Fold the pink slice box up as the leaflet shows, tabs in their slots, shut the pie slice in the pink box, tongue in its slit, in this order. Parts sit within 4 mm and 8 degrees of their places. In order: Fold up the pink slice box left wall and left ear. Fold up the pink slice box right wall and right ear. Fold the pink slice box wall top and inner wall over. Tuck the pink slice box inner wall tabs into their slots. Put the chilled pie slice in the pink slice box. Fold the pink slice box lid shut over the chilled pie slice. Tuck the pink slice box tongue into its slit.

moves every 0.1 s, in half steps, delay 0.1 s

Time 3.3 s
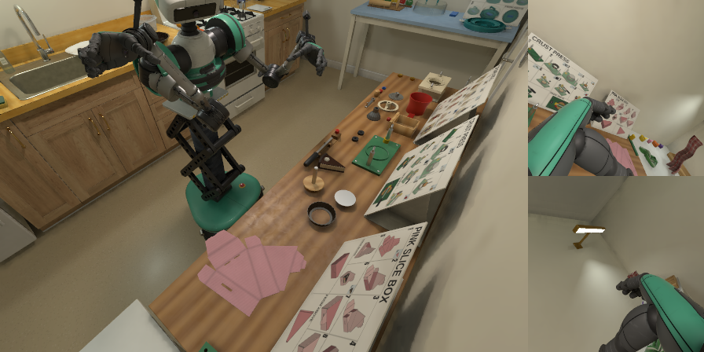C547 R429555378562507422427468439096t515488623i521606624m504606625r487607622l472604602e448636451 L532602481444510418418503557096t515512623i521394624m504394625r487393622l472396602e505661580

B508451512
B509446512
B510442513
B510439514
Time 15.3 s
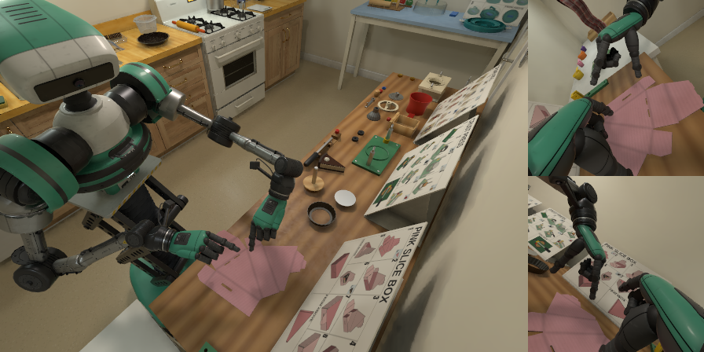C547 R468668335568573492571432483072t515488623i515605624m506543575r490540566l478539560e340679328 L496674354495600492553509585072t515512623i515395624m506456574r490460567l479462560e461642438

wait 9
R506516504t500503501i500492502 L500520500t500497501i500508502
R512532509t500508502i500486502 L498540501t500492502i500514502
R515538512t500511501i500484501 L498550501t500489501i500516497
R515536512t500512500i500489500 L499548498t500488500i500511493
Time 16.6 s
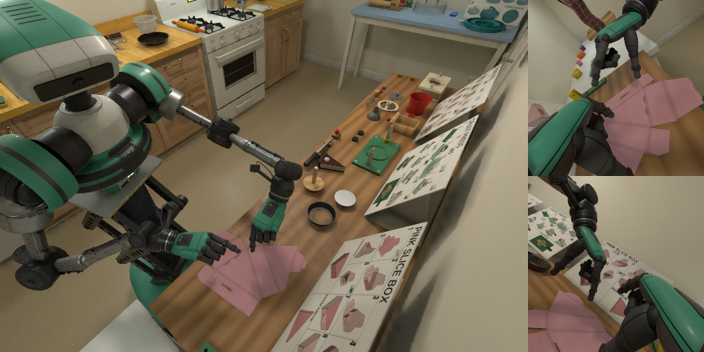C547 R470673336568573492571432483061t515493625i515594626m506543575r490540566l478539560e340680331 L496679354495600492553509585061t515507625i515406626m506456574r490460567l479462560e460644438

R514536510t500510500i500490500 L499548498500498500500t500491498i500510486
R513536508502500499500t500511500i500488500 L499548498t500491492i501511486
R508538506t500512500i500489500 L498548501t500488485i501510491
R503540503t500510500i500488500 L501546502t501490485i501503496
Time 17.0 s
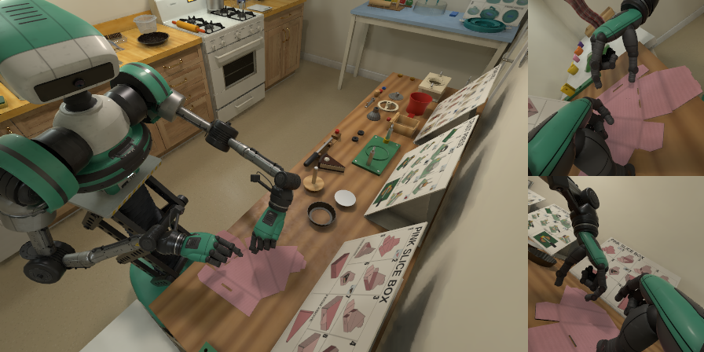C547 R473681338568573492571432482038t515508625i515579626m506543575r490540566l478539560e341681336 L496690354495600493552509585038t516492620i516423610m506456574r490460567l479462560e458647437

R500540500t500510500i500488500 L501534502t501490490i501502499
R500540500t500509500i501487500 L500522500498500501500t499500502i501504499r500500499l500499500
R500532500t500510500i501487500 L499514498t499494502i501511497m500500498r500500497l500499498
R500524500t500510500i500494500 L499512498t500499498i500501500m500501500r499500500l501500500
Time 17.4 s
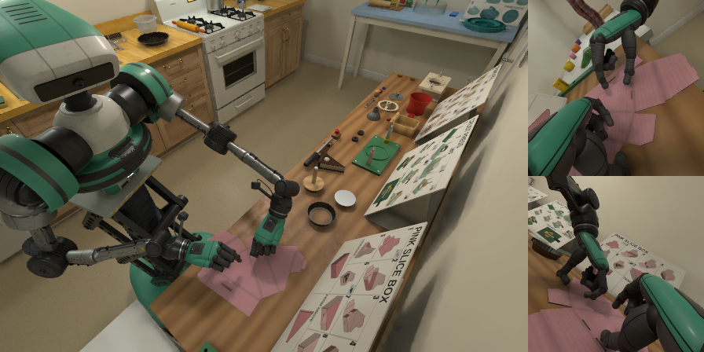C547 R473689339568573492571432482016t516523624i516564626m506543575r490540566l478539560e339681340 L496697354495600492552510585026t516483610i517428607m506456574r490460566l478461560e457649436

R500522500t499509500i500495499 L500510500t500499496m500500501r500500501
R502522499 Lt501502497m500500501l500500501
R502518499t500501499i502490497m500500499r500501499l501500499 Lt501500499i500499500
Rt501510496i504480492m500500497r500500497l501500497 Lt501498500i499499500
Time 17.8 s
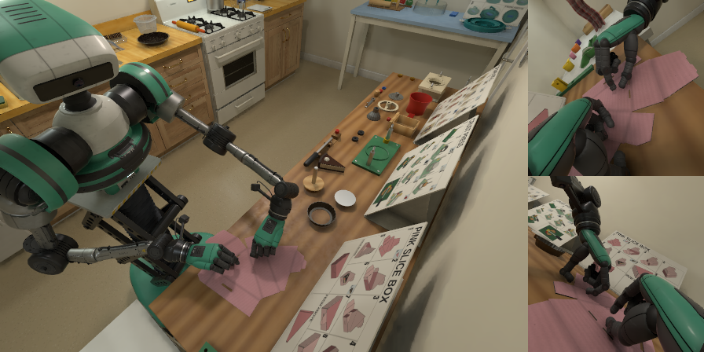C547 R473692339568573492571432482000t516539622i516557625m506543575r490540566l478539560e339682342 L496698354495600492552510585024t516481606i517428607m506456574r490460566l479461560e457649436

Rt502518491i505473486m500500497r500500497 Lt501497500i500499500
R502504499m500500497r500500497l501500497
Rt501515493i500480489m500500497r500500497l500500498 Lt501498500
Rt500494504i497507502m500500503r500500503l500500503 L500504500
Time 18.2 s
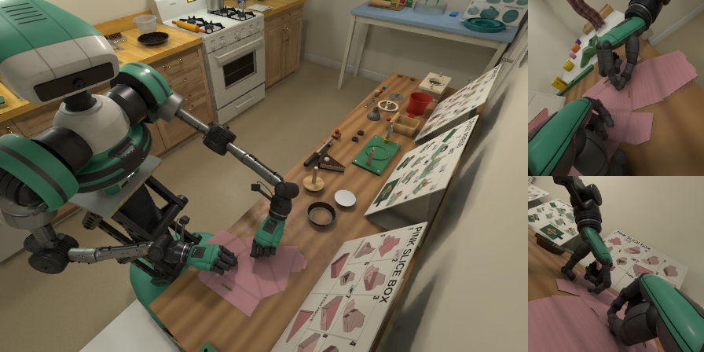C547 R473693339568573492571432482000t515543620i518550623m506543571r490540562l479539556e339682342 L496698354495600492552510585022t517479606i517427607m506456574r490460566l478461560e457649436

Rt501499502i500498499m500500503r500500503l500500503 L499506498
Rt500493504i499505502m500501504r500501504l500500503 L499506498
Rt500494503i499503501 Lt500500501
Rt500492503m500500501r500500501
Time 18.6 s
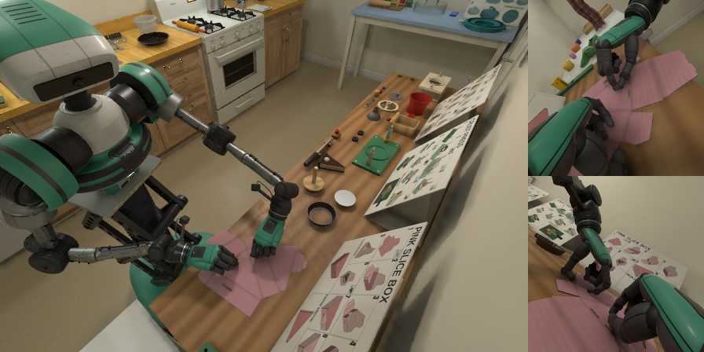C547 R473693339568573492571432482000t515543622i516556625m506544574r490540566l479539559e339682342 L496698354495600492552510585022t517478606i517427607m506456574r490460566l478461560e457649435

Rt500491503
Rt500490503
Rt500489503 L499504496
Rt500488503 L495502493t500500501
Rt500487503 L491500493
Rt500486503 L490502495
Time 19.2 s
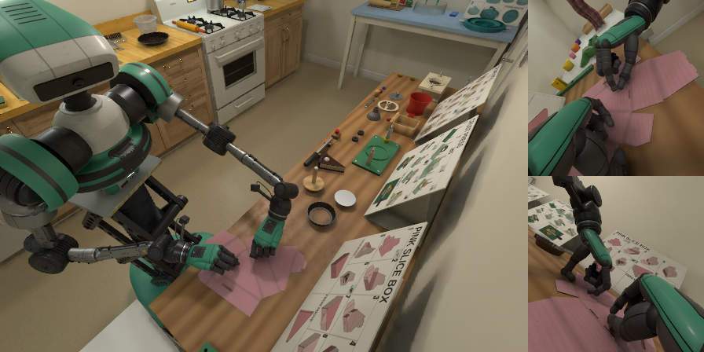C547 R473692339568572492571431482000t515542623i516557626m506543575r490540566l479539560e339682342 L495698353495600492552509585022t517479606i517427607m506456574r490460566l478461560e456649435

Rt500485503 L490502495
Rt499485503 L490502495
Rt499484504 L492502496
L495502498
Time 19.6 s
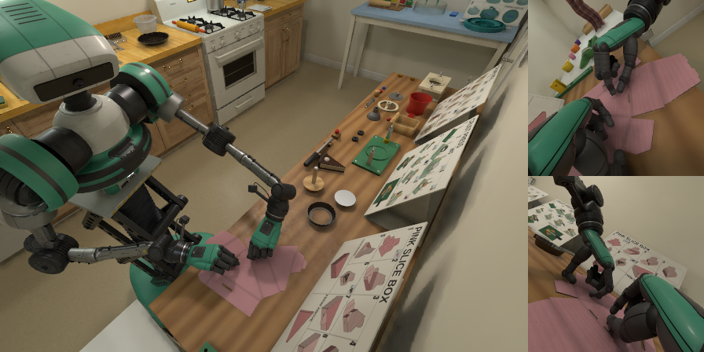C547 R473692339569572492570431482000t515540623i516557626m506543575r490540566l479539560e339682342 L493698352495600492552509585023t515480607i517427607m506456574r490460566l478461560e456650436

Rt500483504
Rt500483503
Rt500482503 Lt503498500
L497500497
Rt500481503 L497496497t503498499
L497490499489500506500
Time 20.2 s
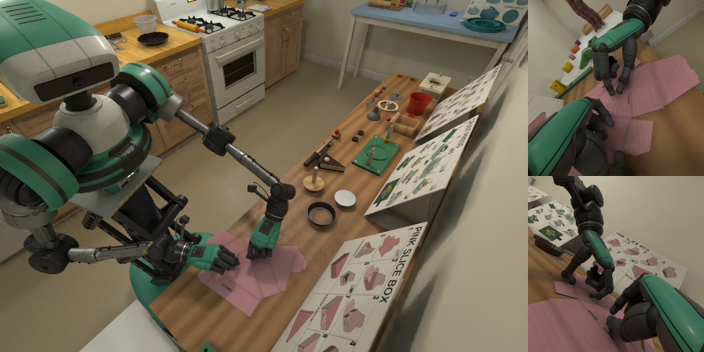C547 R473692339569572492570431482000t515539624i516557626m506543575r490540566l479539560e339682342 L493698352495600492552509585024t516480607i517427607m506456574r490460566l478461560e456650436

Rt500481503 L497484499481500513500t503497499
Rt500480503 L497482499476500515500t503497499
L497480499474500516500
L495480498474500518500t503496498
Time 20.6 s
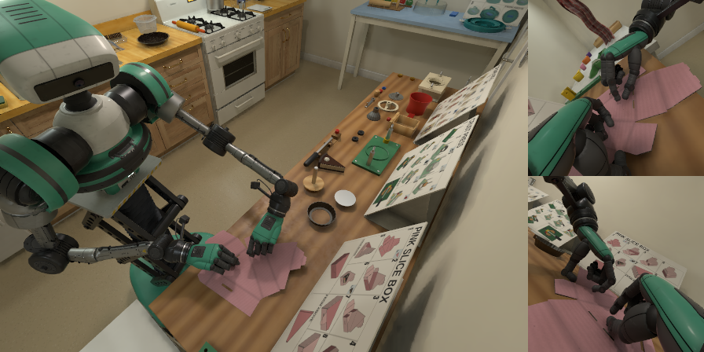C547 R473692339569572492570431482000t515538624i516557626m506543575r490540566l479539560e339682341 L493694352486596476550528582024t517481607i517427607m506456574r490460566l478461560e455653438

Rt500480504 L495480498473500518500
L498480501471500519500t499499500
L499480503471500519500t498501501
Rt499479503 L496482499479500512500t498502501
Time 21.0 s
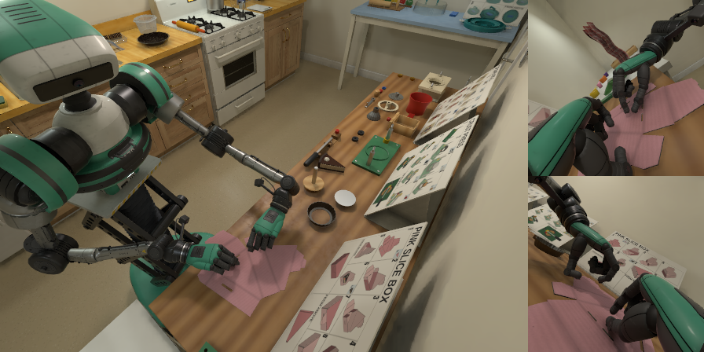C547 R473692338569572492570431482000t515538624i516557626m506543575r490540566l479539560e339682341 L491689352473586457545551574021t518478606i517427607m506456574r490460566l478461560e453655439

L492486496491500505500
L490486495t499501500
Rt499479503 L488488496
L487488494e498506513
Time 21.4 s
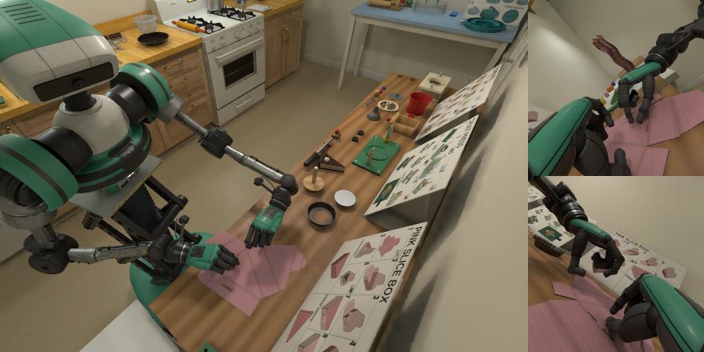C547 R473692338569572492570431482000t515538624i516557626m506543575r490540566l479539560e339682341 L489686351472584453544555572022t517479606i517427607m506456574r490460566l478461560e452657440

Rt499478503 L492490496498500501500e501502510
L517494507
L541494515
L542490528501496497500
